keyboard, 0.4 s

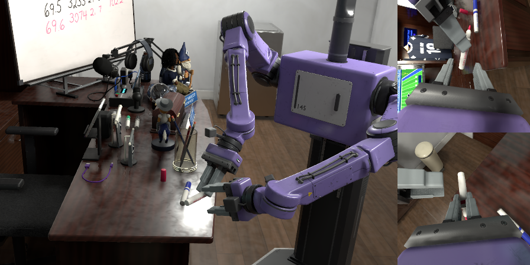R 49 585 1089, -44 73 -52, -77 0 64, 16. L 63 576 1026, -71 37 60, 29 93 -24, 48. Camera 690, 2 36 93, 100 -5 0

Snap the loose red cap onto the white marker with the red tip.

R> x16 L> a7 f3 w6
